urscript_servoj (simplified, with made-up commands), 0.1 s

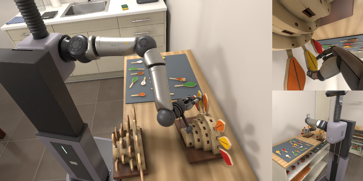R joints 127 80 -87 84 -50 110 -99, 33 -670 134, 57 -79 24, 64 24 -73, 25, tips 12 14 104, 12 65 105, 5 38 53, -9 36 47. Torso joints 824. Base. Camera -561 -595 712, 70 24 -67, 23 -97 -11
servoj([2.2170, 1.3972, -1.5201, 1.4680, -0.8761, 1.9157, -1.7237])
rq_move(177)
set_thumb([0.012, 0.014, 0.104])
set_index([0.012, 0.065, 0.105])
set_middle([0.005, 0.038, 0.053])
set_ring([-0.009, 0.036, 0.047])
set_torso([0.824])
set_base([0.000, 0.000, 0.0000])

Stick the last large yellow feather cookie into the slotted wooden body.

servoj([2.2172, 1.4131, -1.5165, 1.4491, -0.8767, 1.9098, -1.7232])
rq_move(222)
set_thumb([0.012, 0.017, 0.104])
set_index([0.012, 0.062, 0.105])
set_middle([0.005, 0.037, 0.053])
